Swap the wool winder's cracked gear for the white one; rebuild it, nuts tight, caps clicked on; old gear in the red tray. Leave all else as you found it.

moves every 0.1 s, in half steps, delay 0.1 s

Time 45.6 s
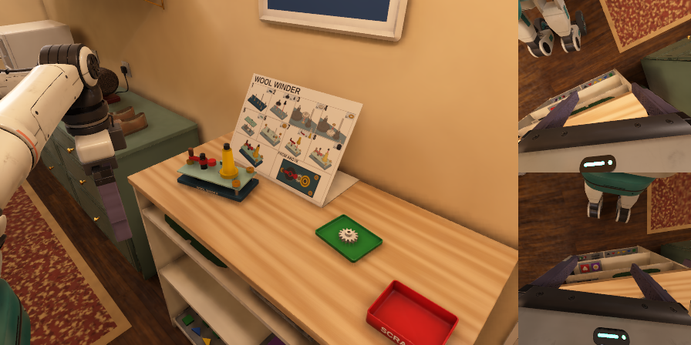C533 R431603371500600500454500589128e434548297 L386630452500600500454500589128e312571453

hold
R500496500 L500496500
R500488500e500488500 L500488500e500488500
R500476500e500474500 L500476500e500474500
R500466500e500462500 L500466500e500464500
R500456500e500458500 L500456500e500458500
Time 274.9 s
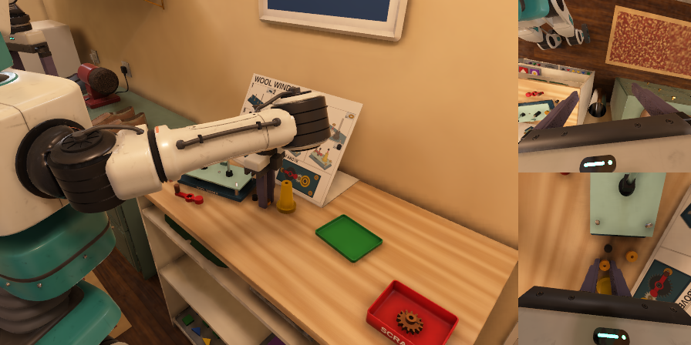C533 R499656443500600500556500583024e514560375 L342586486500600500411500546128e280527443

R498474502500494500500
R489460504500466500500e498476502
R479452507500436500500
R470454509498416500500
R468464511498408500500
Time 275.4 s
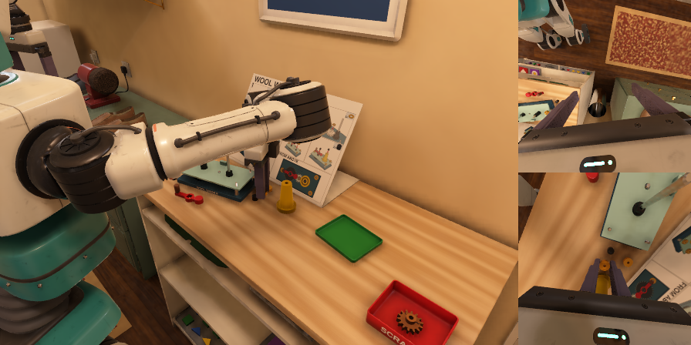C533 R496646444500600500526500597024e514556375 L342586486500600500411500546128e280527443

R468470511500404500500
R468474511500404500500
R468478511500404500500e491488517
R468482509500404500500
R468484511500404500500
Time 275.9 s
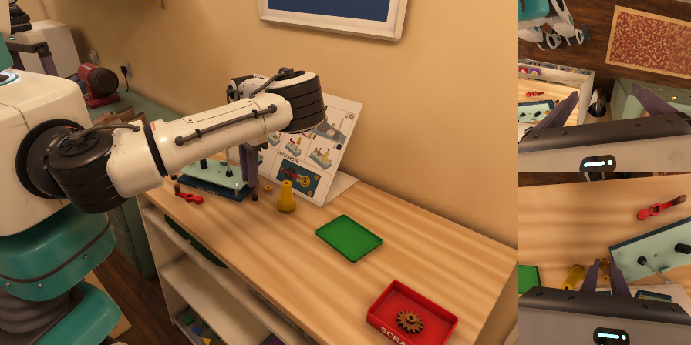C533 R487638448500600500432500574024e512553379 L342586486500600500411500546128e280527443

R468488511500404500500
R468494511500404500500
R470500509500410500500e491498517
R481510505500438500500
R489514502500468500500
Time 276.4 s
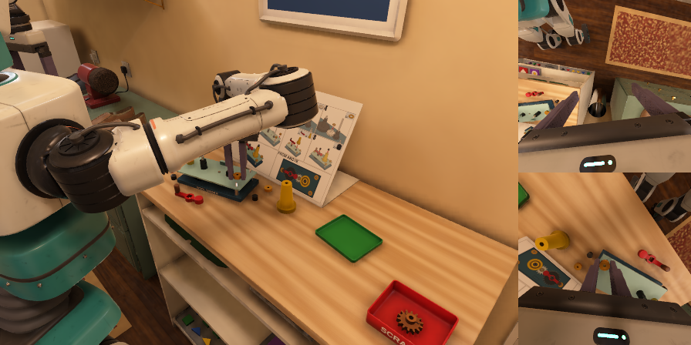C533 R479638450500600500400500502024e509554383 L342586486500600500411500546128e280526443

R496512501500486500500
hold
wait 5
R500500500
R500504500
R500508500
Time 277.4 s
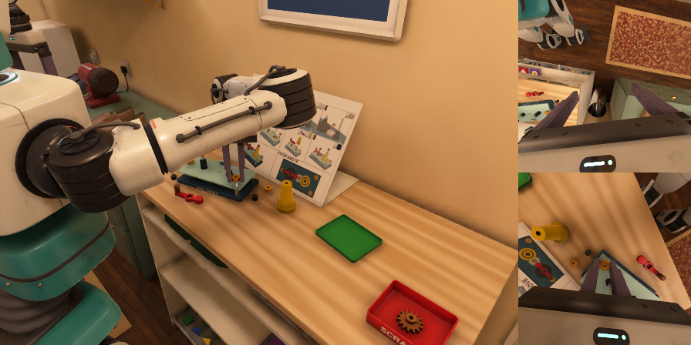C533 R478639450500600500400500496024e509555384 L342586486500600500411500546128e280527444

R500510500
R500510500
R500510500
R500512500
R500510500
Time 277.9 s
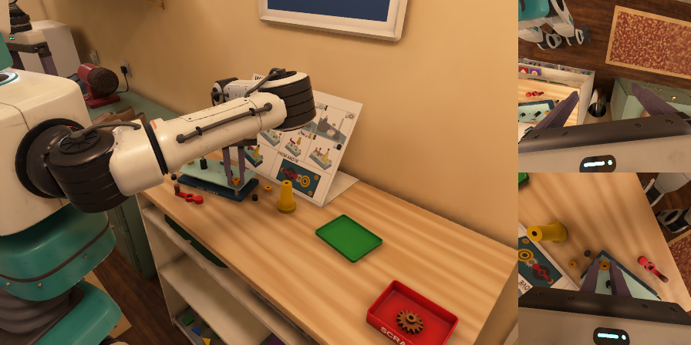C533 R478642450500600500400500496024e509556384 L342586486500600500411500546128e280526444

hold
hold
R500502500500548500500
R500502500500596500500
R500502500500614500500e497494504
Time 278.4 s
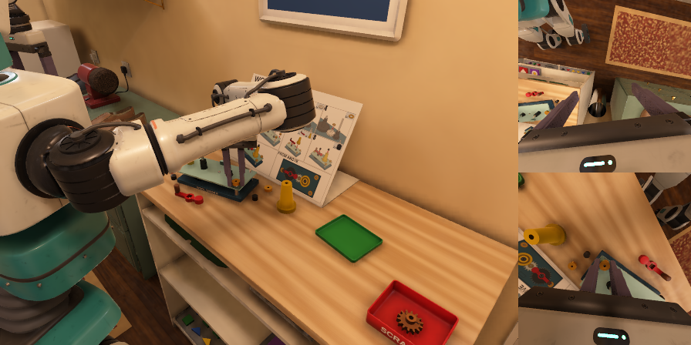C533 R478643450500600500401500510024e509556385 L342586486500600500411500546128e280526444

R500502500500616500500
R500502500500616500500
R500502500500614500500
R500502500500614500500e498492502
R500502500500616500500
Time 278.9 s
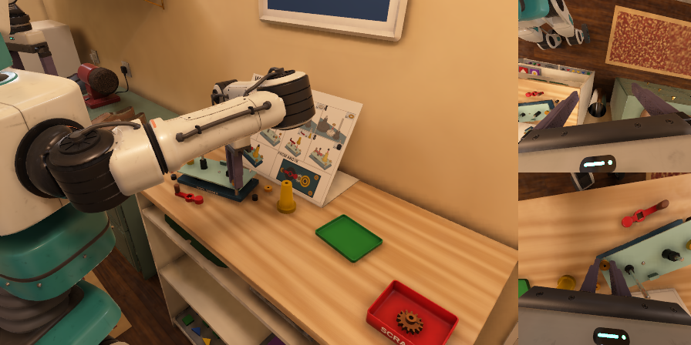C533 R478643450500600500462500593024e509555385 L342586486500600500411500546128e280526444

R500502500500616500500
R500502500500616500500
R500502500500616500500e498490502
R500502500500616500500
R500502500500614500500
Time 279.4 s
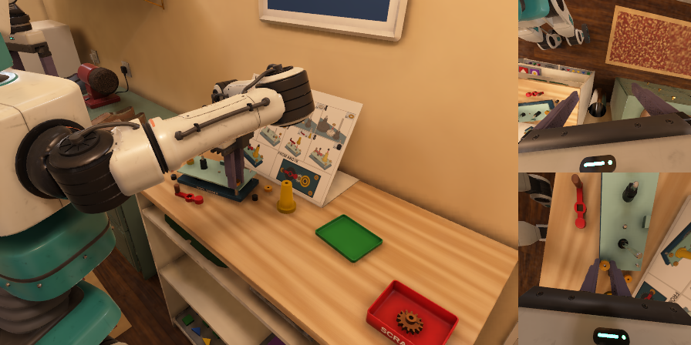C533 R478643450500600500565500576024e508553385 L342586486500600500411500546128e280527443

R500502500500614500500
R500502500500616500500e498492502
R500502500500616500500
R500502500500616500500
R500500500500616500500e495490505
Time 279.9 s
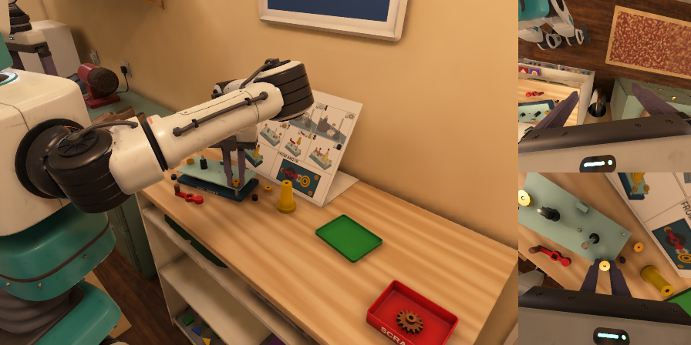C533 R478643450500600500594500467024e508551386 L342586486500600500411500546128e280527444

R500500500500616500500
R500500500500614500500
R500500500500614500500
R500500500500616500500e493486507
R500500500500616500500
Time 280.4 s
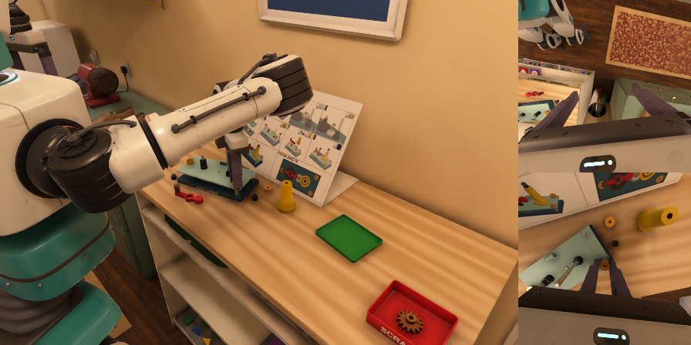C533 R478643450500600500514500401024e507548386 L342586486500600500411500546128e280527444

R500500500500608500510
R500500500500566500507
R500500500500524500500
hold
R500500500500492500500
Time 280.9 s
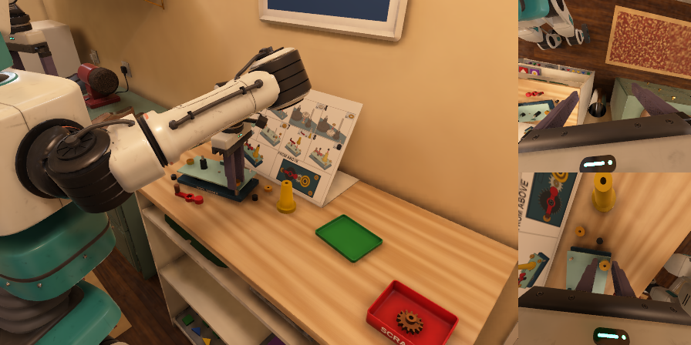C533 R478643450500600500453500412034e506547387 L342586486500600500411500546128e280527443

R500500500500450500500
R500500500500408500500
R500500500500388500500
R502500500500384500500e502506498
R500500500500384500500
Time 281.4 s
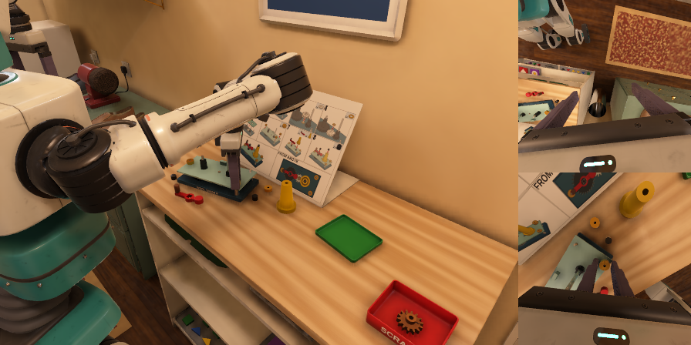C533 R478643450500600500520500402031e507549386 L342586486500600500411500546128e280527443

R500500500500386500500
R500502500500386500500
R502500500500384500500
R500500500500384500500e503504496
R500500500500384500500
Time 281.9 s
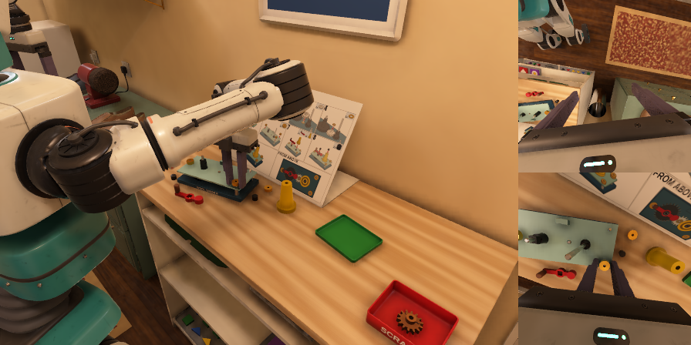C533 R478643450500600500592500462031e508552386 L342586486500600500411500546128e280527444

R500500500500384500500
R500500500500386500500
R500500500500386500500e503504496
R500500500500384500500
R500500502500384500500
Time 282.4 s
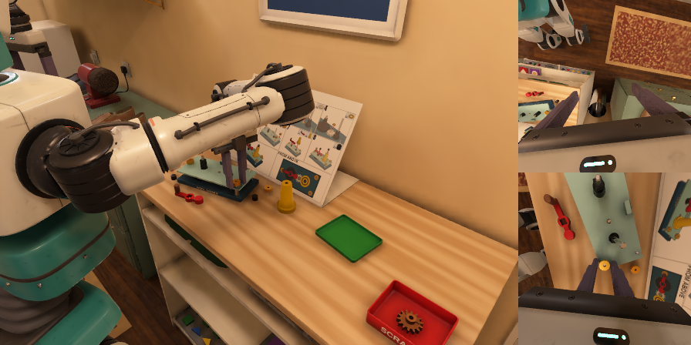C533 R478643450500600500577500564031e508553385 L342586486500600500411500546128e280527443

R500500500500386500500e500504502
R500500500500386500500
R500500500500384500500
R500500500500384500500
R500500500500384500500e500500500
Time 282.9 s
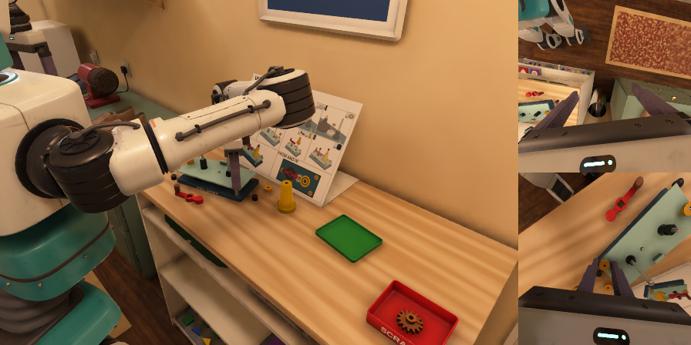C533 R478643450500600500478500598031e509555385 L342586486500600500411500546128e280527443

R500500500498384500500
R500500500498386500500
R500500500500386500500
R500500500500392500469
R500500500500432500500
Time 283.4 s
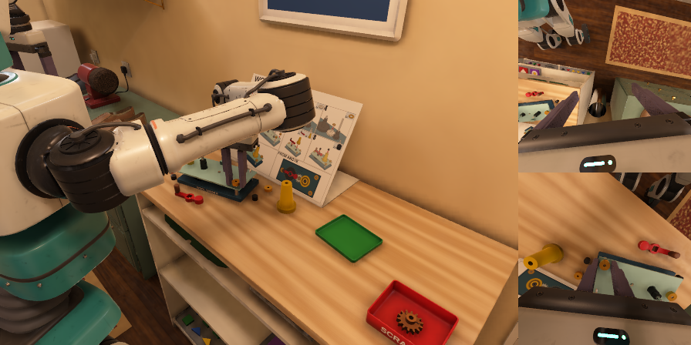C533 R478643450500600500401500516031e509557384 L342586486500600500411500546128e280527443

hold
hold
R500500500500500500500
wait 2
R500500500500548500500e497492504
R500502500500598500500
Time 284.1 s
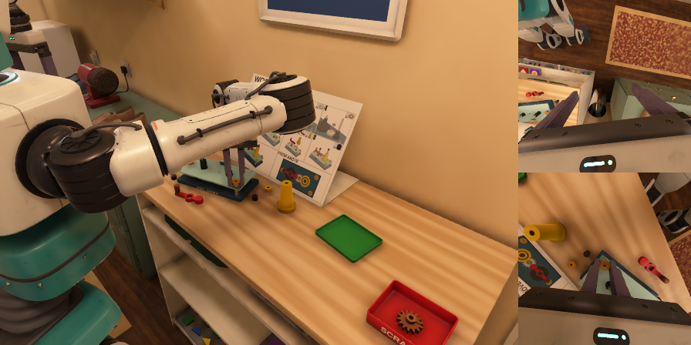C533 R478643450500600500400500500022e509556385 L342586486500600500411500546128e280526443

R500502500500614500500
R500502500500614500500
R500502500500616500500e498492502
R500502500500616500500
R500502500500616500500
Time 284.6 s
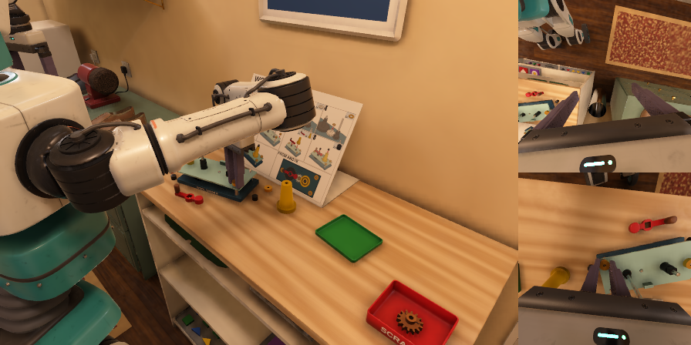C533 R478643450500600500443500582022e509555385 L342586486500600500411500546128e280527444

R500502500500616500500
R500502500500616500500e497492504
R500502500500614500500
R500502500500614500500
R500502500500616500500
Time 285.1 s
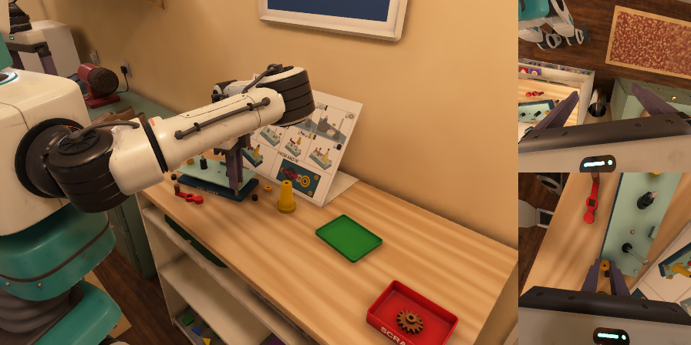C533 R478643450500600500547500588022e509554385 L342586486500600500411500546128e280526444

R500502502500616500500e495490505
R500502502500616500500
R500502502500616500500
R500502502500616500500
R500502502500614500500e495490505
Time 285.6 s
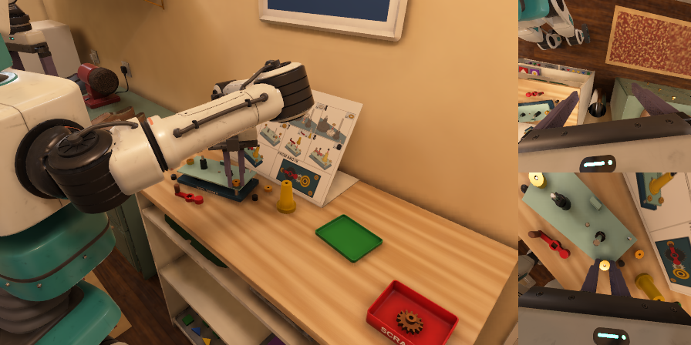C533 R478643450500600500600500499022e508552386 L342586486500600500411500546128e280527443

R500502502500614500500
R502502502500616500500
R502502500500616500500
R502502500500616500500e495488503
R502502500500616500500
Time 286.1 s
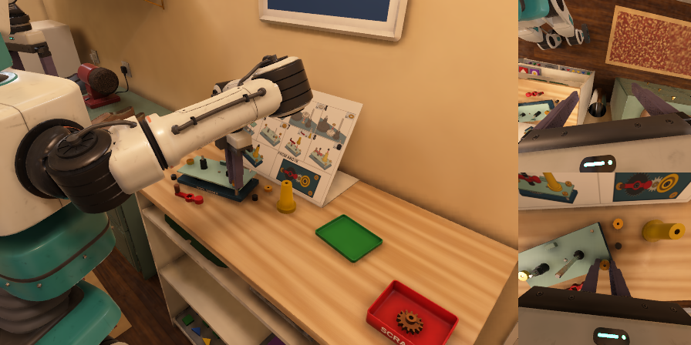C533 R478643450500600500545500411022e507550386 L342586486500600500411500546128e280527443

R502502500500616500500
R502502500500608500510
R502502500500566500509
R502502500500524500500
hold
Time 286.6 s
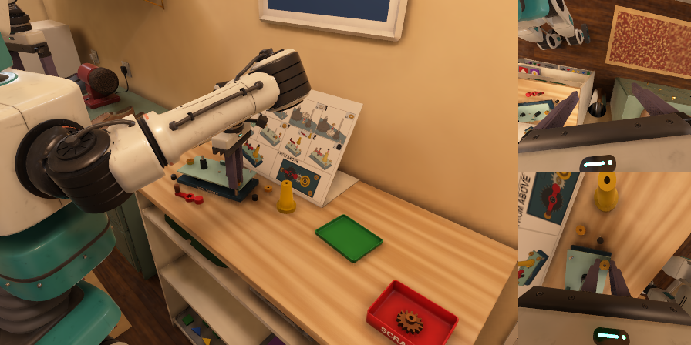C533 R478643450500600500455500411022e506548387 L342586486500600500411500546128e280527443

R500500500
hold
R498498500500490500500
R500500500500450500500
R500500500500408500500
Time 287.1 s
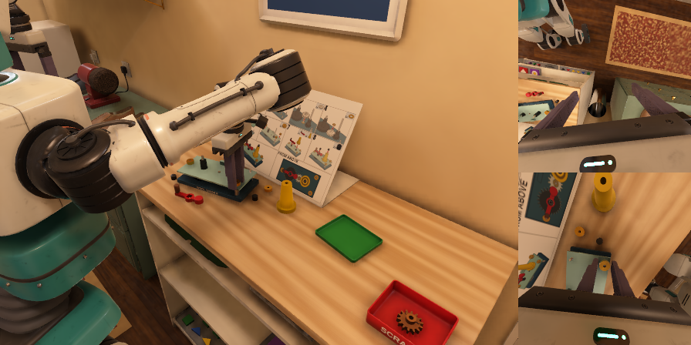C533 R478643450500600500455500410031e506548387 L342586486500600500411500546128e280527443

R500500500500390500500e502504498
R500500500500386500500
R500500500500384500500
R500502500500384500500
R500500502502384500500
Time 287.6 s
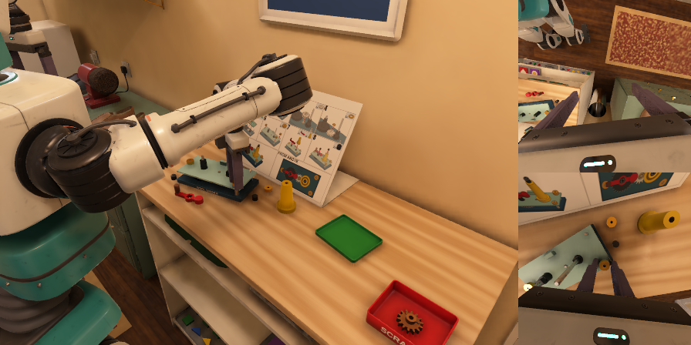C533 R478643450500600499550499413031e507550386 L342586486500600500411500546128e280526444

R500500500500384500500e503504496
R500500500500386500500
R500500500500386500500
R500500500500384500500
R500500500500384500500e503504496
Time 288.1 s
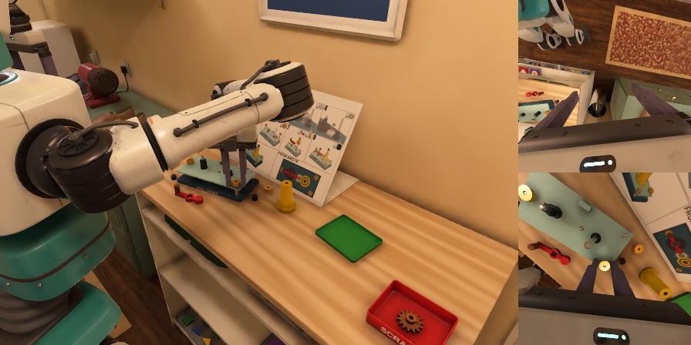C533 R478643450500600500599500515031e508553385 L342586486500600500411500546128e280527444

R500500500500384500500
R500500500500386500500
R500500500500386500500
R500500500500384500500e500500500
R500500500498384500500
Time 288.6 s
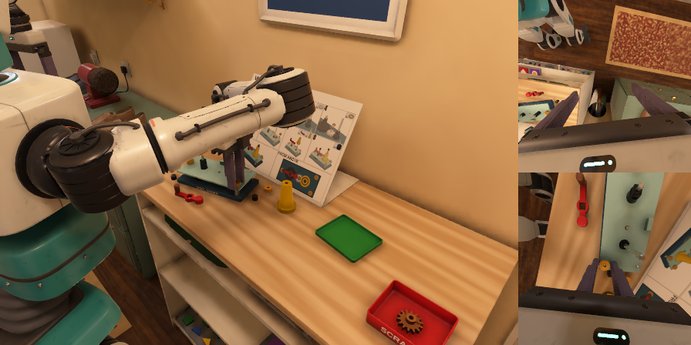C533 R478643450500600501542499591031e509555385 L342586486500600500411500546128e280527443

R500500500500384500500
R500500500500384500500
R500502500500386500500
R500500500500386500500e500504502
R500500500500384500500
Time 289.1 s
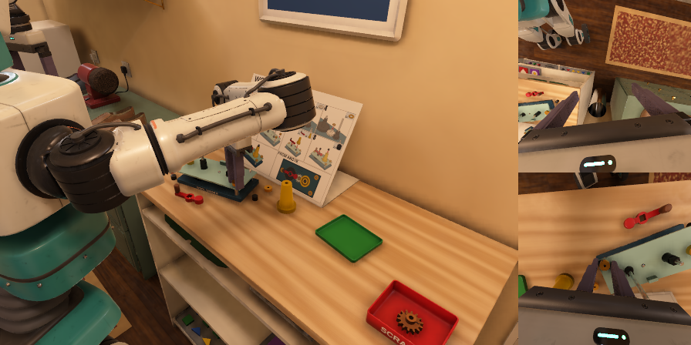C533 R478643450500600500431500572031e509556384 L342586486500600500411500546128e280526443

R500500500500384500500
R500500500500394500469
R502500500500434500500e497494504
R502500500500476498500
hold
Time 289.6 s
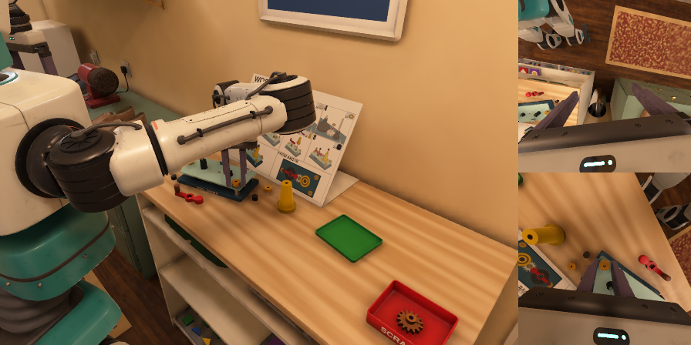C533 R478643450499600500400499498031e509557384 L342586486500600500411500546128e280526444

hold
hold
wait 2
R500500500500548500500
R500500500500598500500
R500500500500614500500
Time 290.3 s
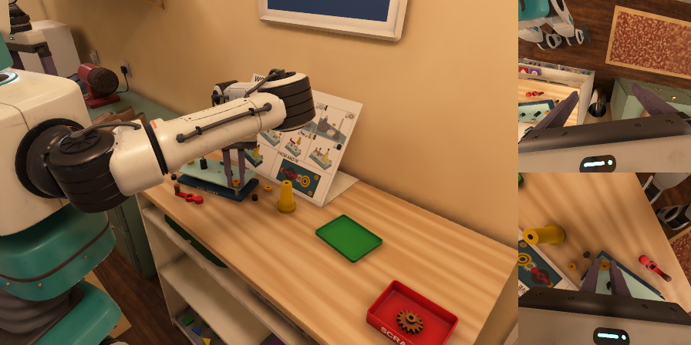C533 R478643450500600500401500510023e509556385 L342586486500600500411500546128e280526444

R500500500500614500500
R500500500500616500500
R500500500500616500500e498490502
R500500500500616500500
R500500500500616500500
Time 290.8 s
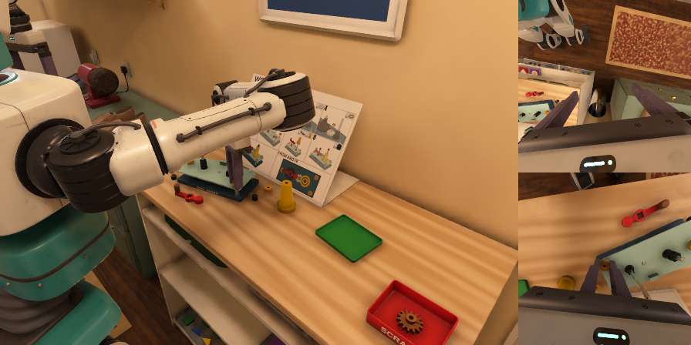C533 R478643450500600500463500593023e509555385 L342586486500600500411500546128e280527444

R500500500500614500500
R500500500500614500500e498492502
R500500500500616500500
R500500500500616500500
R500500500500616500500
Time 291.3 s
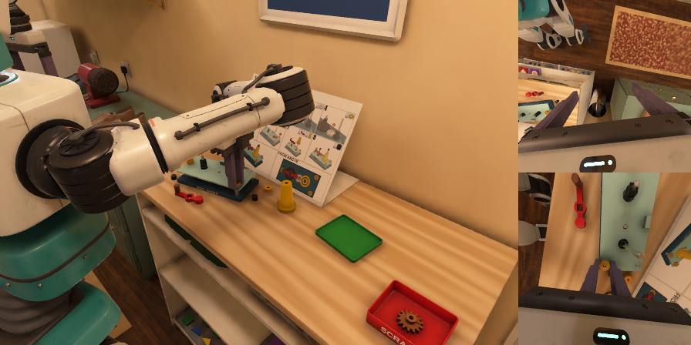C533 R478643450500600500573500568023e508554385 L342586486500600500411500546128e280527443

R500500500500616500500e498490502
R500500500500616500500
R500500500500614500500
R500500500500614500500e495490505
R500500500500616500500
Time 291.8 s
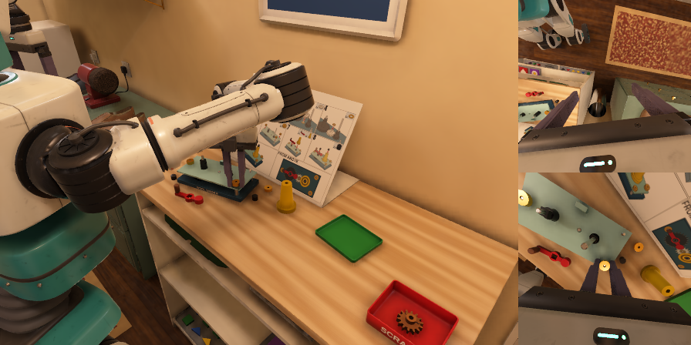C533 R478644450500600500594500467023e508551386 L342586486500600500411500546128e280527443

R500500500500616500500
R500500500500616500500
R500500500500616500500
R500500500500614500500e495486503
R500500500500614500500
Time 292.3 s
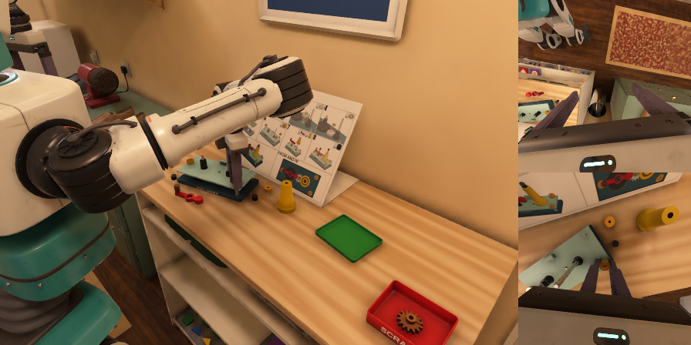C533 R478644450500600500525500403023e507550386 L342586486500600500411500546128e280527443

R500500500500608500510
R500500500500568500507
R500500500500524500500
hold
R500500500500492500500
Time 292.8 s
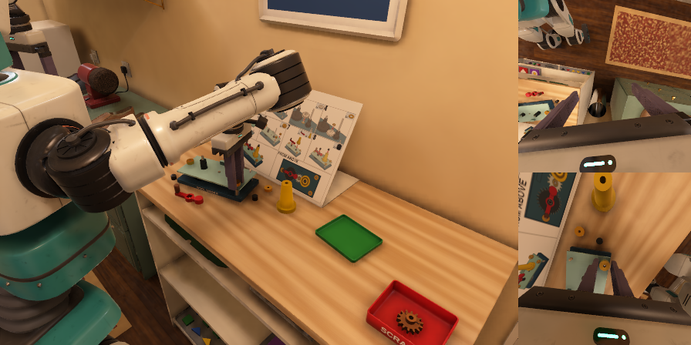C533 R478644450500600500453500412033e506548387 L342586486500600500411500546128e280526444

R500500500500450500500
R502500500500408500500
R502500500500388500500e502506498
R500500500500384500500
R498500500500384500500
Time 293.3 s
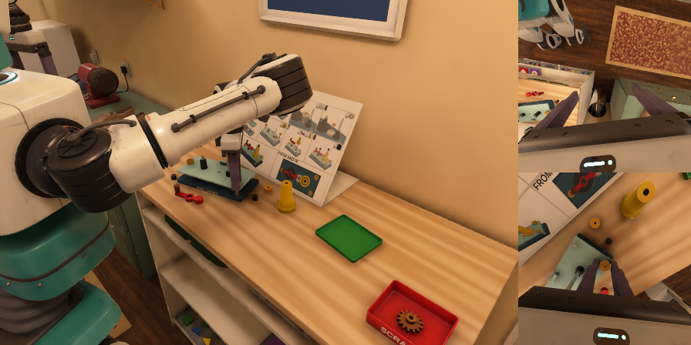C533 R478644450500600500509500400030e507549386 L342586486500600500411500546128e280526444

R500500500500386500500
R500500500500386500500
R500500500500384500500e503504496
R500500500500384500500
R500500500500386500500
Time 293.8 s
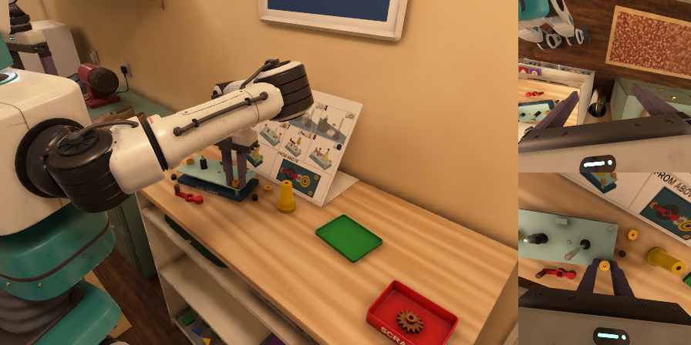C533 R478643450500600500596500472030e508552386 L342586486500600500411500546128e280527444

R500500500500386500500
R500500500500384500500e503504496
R500500500500384500500
R500500500500384500500
R500500500500384500500
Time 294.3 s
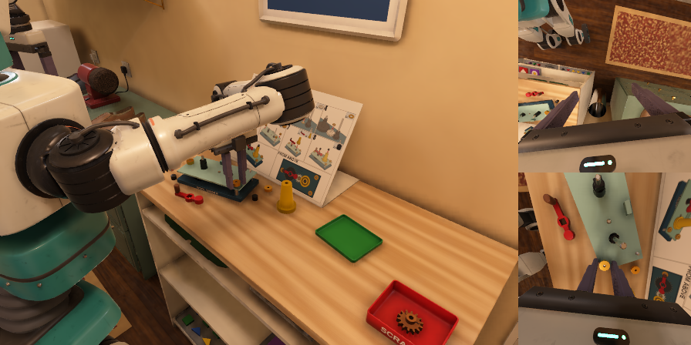C533 R478643450500600500569500572030e509554385 L342586486500600500411500546128e280526444

R500500500500386500500e500502500
R500500500500386500500
R500500500500384500500
R500500500498384500500
R500500500498384500500e500500500
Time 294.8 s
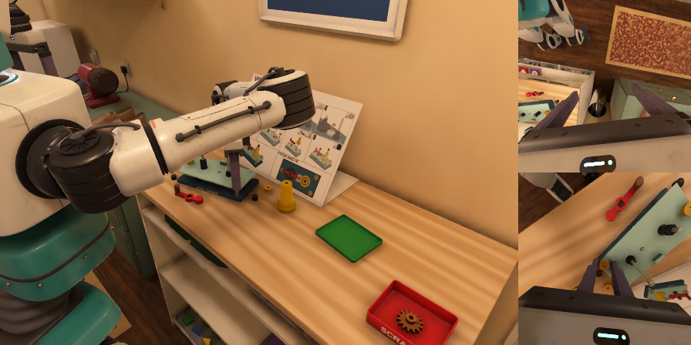C533 R478644450500600500468500595030e509556385 L342586486500600500411500546128e280527443

R500500500500386500500
R500500500500386500500
R500500500500384500500
R500500500500392500469
R500500500500434500500
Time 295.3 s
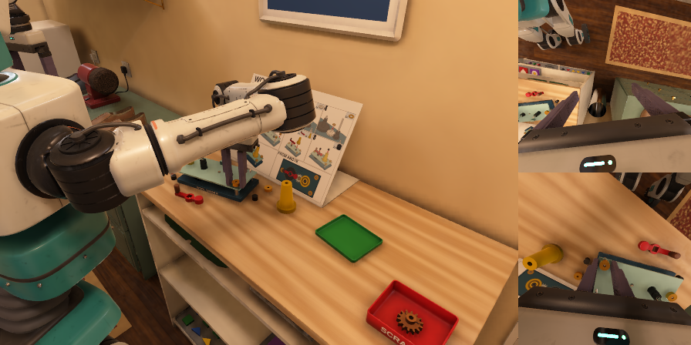C533 R478643450500600500401500516030e509557384 L342586486500600500411500546128e280527443

R500500500500476500500e497494504
hold
R500500500
hold
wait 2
R500500500500550500500
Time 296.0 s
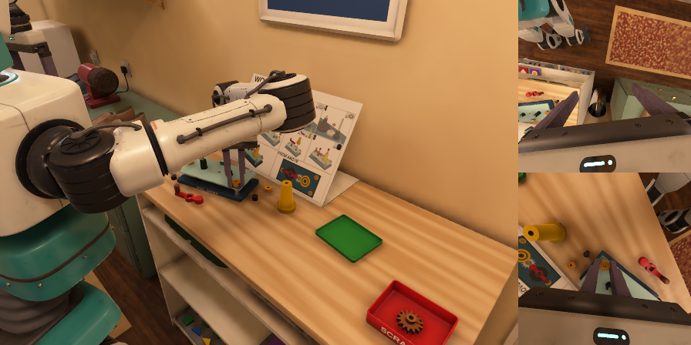C533 R478643450500600500400500496023e509557385 L342586486500600500411500546128e280527443

R500500500500598500500
R500500500500614500500
R500500500500614500500e497492504
R500500500500614500500
R500500500500616500500
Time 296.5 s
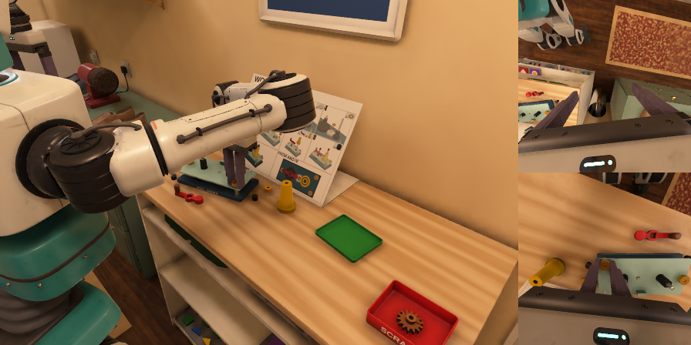C533 R478644450500600500435500576023e509556385 L342586486500600500411500546128e280526443

R500500500500616500500
R500500500500616500500e498490502
R500500500500616500500
R500500500500616500500
R500500500500614500500
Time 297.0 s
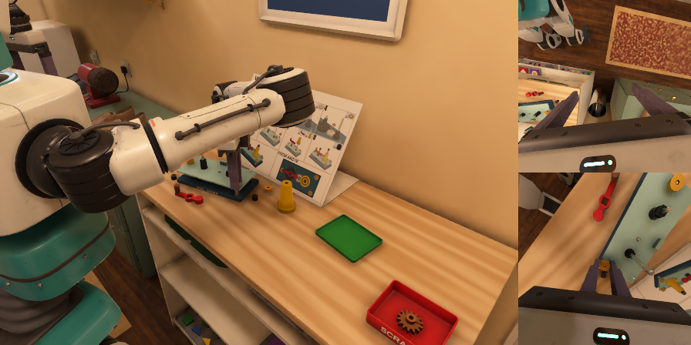C533 R478644450500600500537500593023e509554385 L342586486500600500411500546128e280527444

R500500500500614500500
R500500500500616500500e498492502
R500500500500616500500
R500500500500616500500
R500500500500616500500e498492502
